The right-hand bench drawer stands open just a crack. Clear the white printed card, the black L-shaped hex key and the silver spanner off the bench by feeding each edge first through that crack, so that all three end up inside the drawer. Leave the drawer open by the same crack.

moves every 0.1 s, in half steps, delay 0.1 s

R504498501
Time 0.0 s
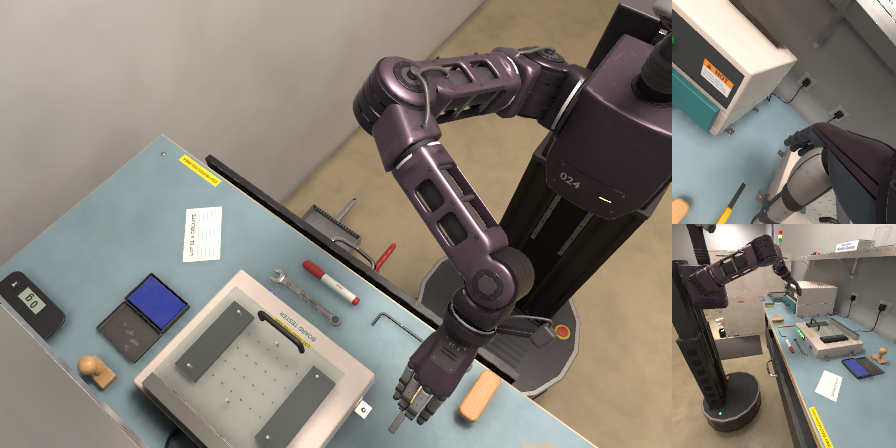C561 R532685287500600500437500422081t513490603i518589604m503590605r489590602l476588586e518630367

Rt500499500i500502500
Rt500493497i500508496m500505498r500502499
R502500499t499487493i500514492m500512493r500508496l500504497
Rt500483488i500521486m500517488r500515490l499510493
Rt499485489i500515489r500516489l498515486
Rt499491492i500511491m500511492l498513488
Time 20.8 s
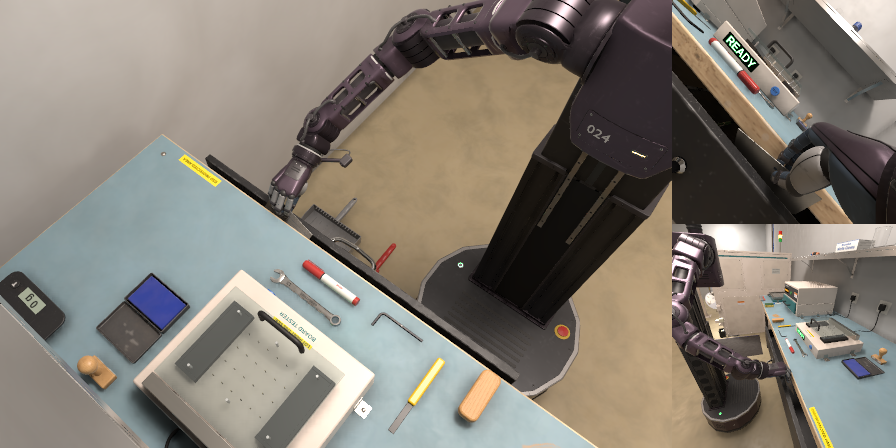C561 R469747395472590466457457421000t513533604i517546605m503545605r490542601l476542592e539678450

hold
R502498499
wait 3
Rt500502500i500498500
Rt500499500i500499500
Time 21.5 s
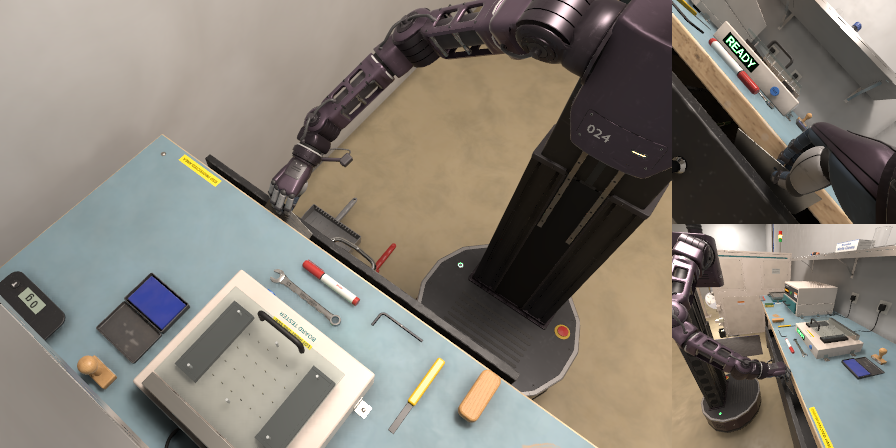C561 R469746395472590466457457421000t513533604i517546605m503545605r490542601l476542592e539678450

Rt500498500i500502500m500502500r500502500l500502500
Rt500496500i500504500m500505500r500505500l499504500
Rt500494500i500507500m500508500r500510500l500512500
Ri500505500l500510500
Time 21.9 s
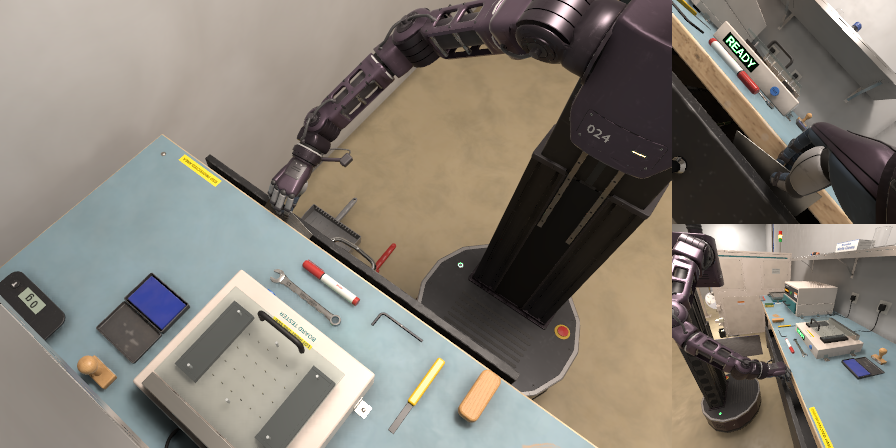C561 R469746395472590466457457421003t513531604i517548605m503547605r490544601l476544592e539678450

Rr500507501
Rm500502501l501504500
R504484501m500502501
R508456506m500503501
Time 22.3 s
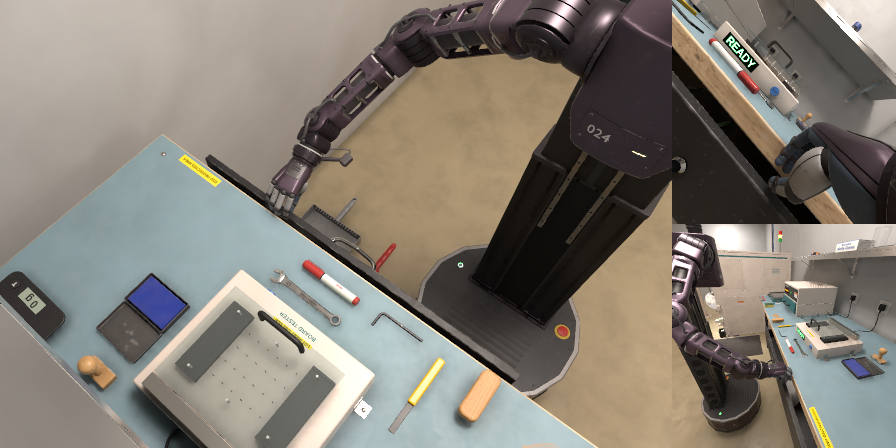C561 R469746395472590466457457421013t513526604i517553605m503552605r490553602l477554592e539678451

R512432511m500501500
R514426513
R511440509
R507468502
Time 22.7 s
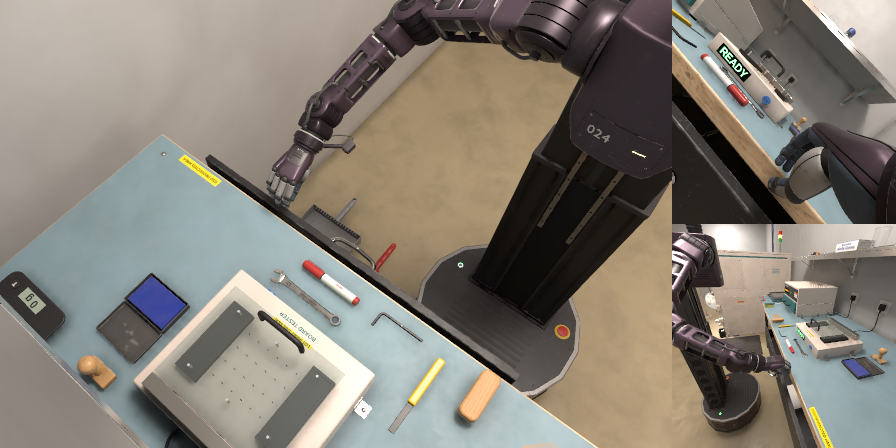C561 R471735397472590466457457421015t513526604i517553605m503554605r490553602l477555592e539669458

hold
R499500498
hold
hold
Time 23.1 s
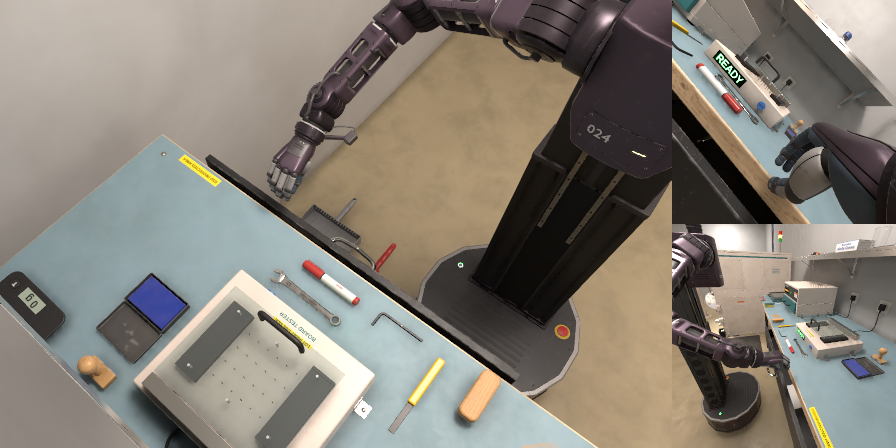C561 R472731398472590466457457421015t513526604i517553605m503553605r490553602l477555592e539666461

Rt500496501i500506501m500497498r500500499
Rt499485502i499517502m501487488r501491494l501496498
Rt500473501i497529501m501483473r502481479l504483489
Rt500469498i496529497m501489466r502480462l506477474
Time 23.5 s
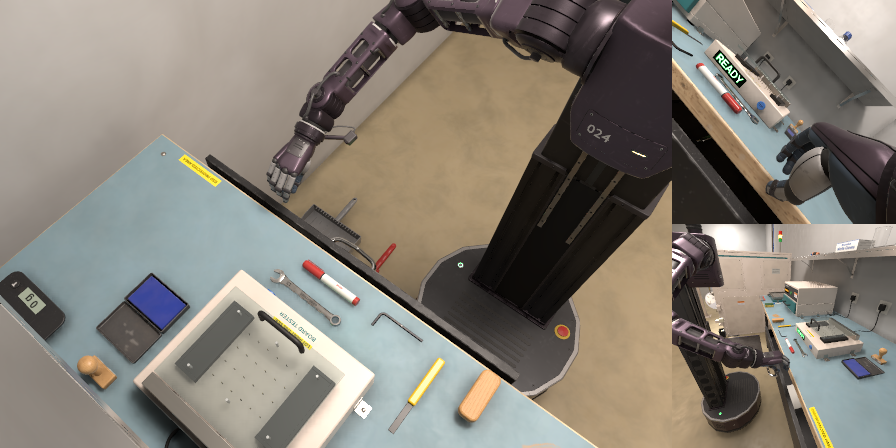C561 R472732398472590466457457421030t512513606i516569608m504541592r490543595l478549589e539666461

Rt500477497i496520496m501497472r501491463l504484465
Rt500487497m501500485r500500478l502493472
Rm501499493r500503492
Rm500499497r500500496l500501494
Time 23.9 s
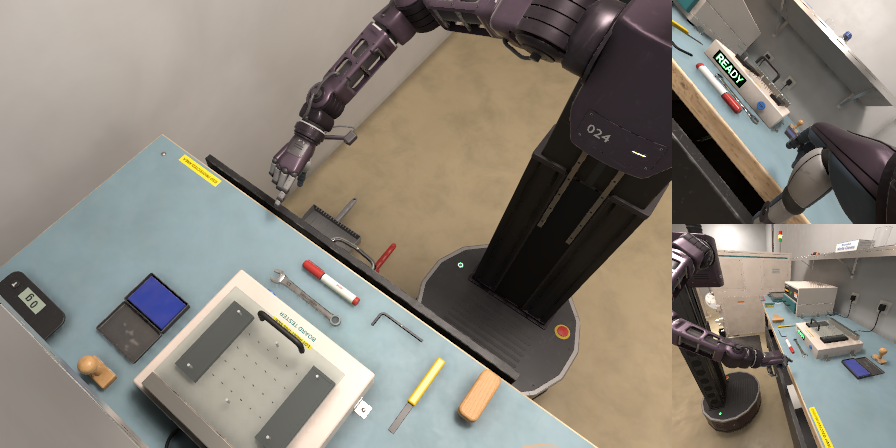C561 R472732398472590466457457421060t512490603i513589604m505537564r491534559l483532554e539666461

Rl500501497
R517494478503500495500t500508500i500491500l500501498
R541488442504502486500t500514496i500488497l500500499
R562482413506504479500t500516489i500488493
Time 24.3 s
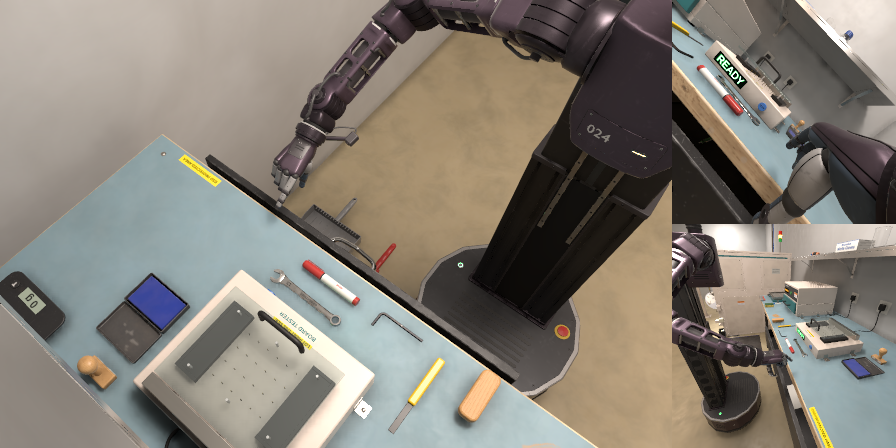C561 R473731395474591467456458420054t513494603i512583605m505537563r492534556l482533551e539665461

R569482403508504477500t500513487i500488487
R569482403508504477500t501511491i501489490
R569482403508504477500t502512496i501490494
R570484405508504477500i501490499
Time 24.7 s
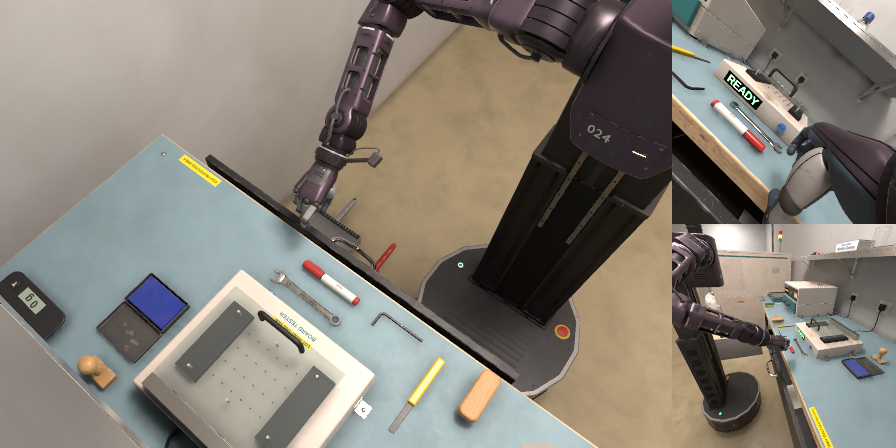C561 R489727374489596473447471420025t513513591i513566592m505537563r492534556l482533550e526654456

R569486407508506477500t501507499
R569496409508506477500
R571506408506504479500i501496500
R574512403506502479500t499500500
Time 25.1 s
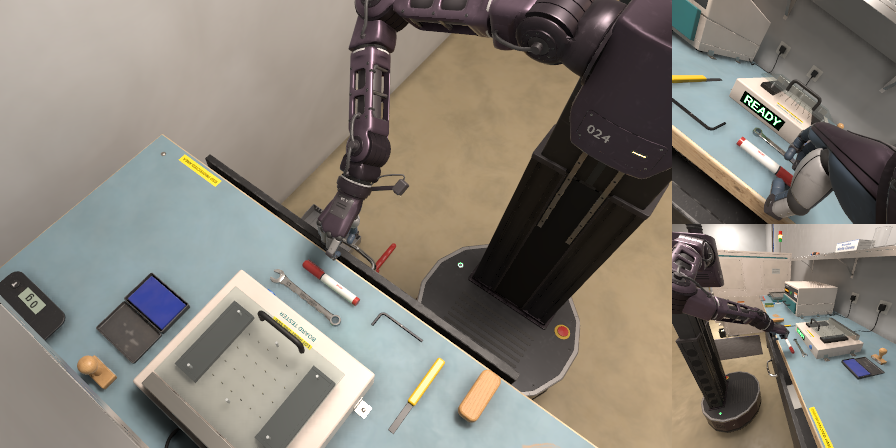C561 R501726359501598478441483421015t514520590i514559592m505537563r492534556l482533550e520656448

R571516402506502479500t500501500
R571518402506502479500t500499500
R570518405506502479500t500502499i500496498m500500498r500500499l500500499e510574414
R557514425506502484500t500502500i499500500m500500499r500500499e510552428
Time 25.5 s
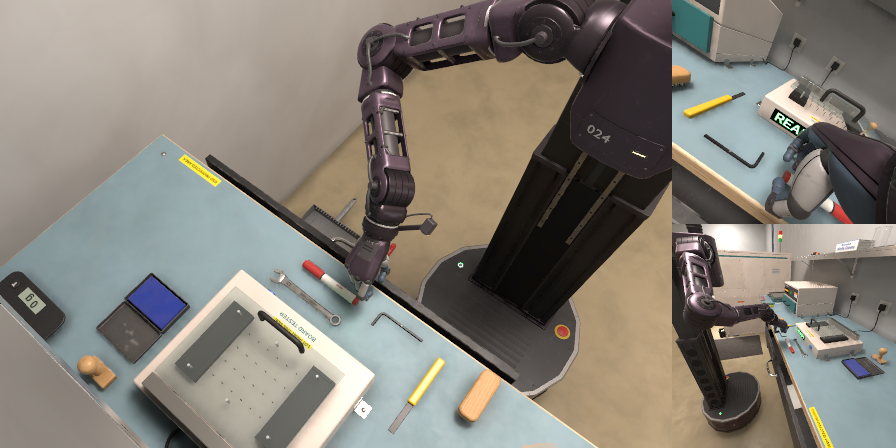C561 R516730340515597482438495422013t514520590i515556592m505537563r492534556l482533550e521673434

R530506460t500502500i500498499
R509502489i500502501m500500501r500500501
Rr500500501l500500501
hold
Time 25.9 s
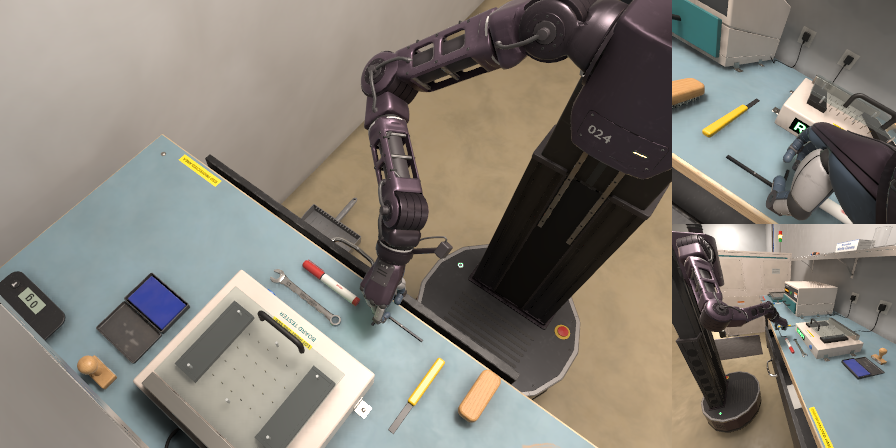C561 R522731332520597484437500422011t514523590i515556592m505536562r492534555l482533550e523680425

hold
hold
R501526498
R504548499
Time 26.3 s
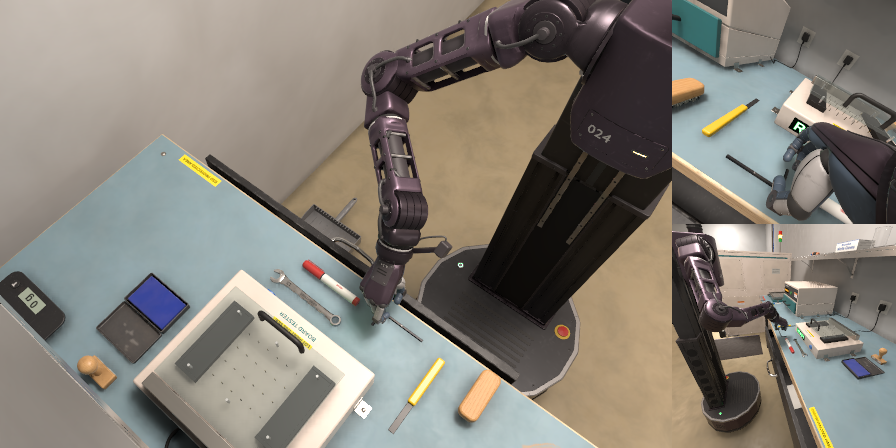C561 R521733332520597484437500422011t514523590i515556592m505536562r492534556l482533550e523681425

R506552498
R504538499
R502528499
R502522499
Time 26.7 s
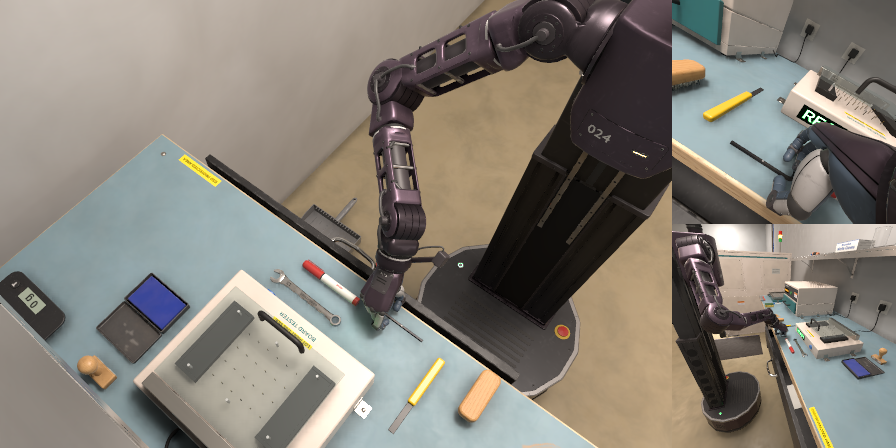C561 R522741332520597484437500422011t514523590i515556592m505536562r492534556l482533550e526684424

hold
hold
hold
Rt500505500i500495500
hold
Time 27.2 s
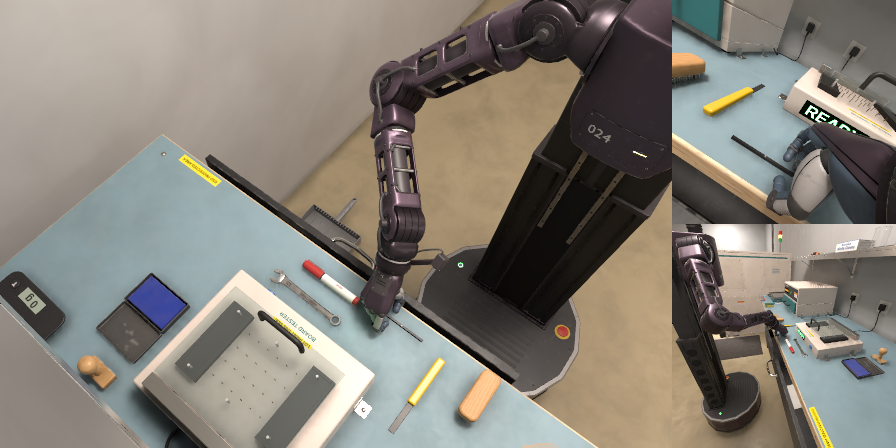C561 R522743332520597484437500422011t514523590i515556591m505536562r492534556l482533550e527685423

Ri500495500
Ri500495500
Ri500495500
Rt500496500i500495500
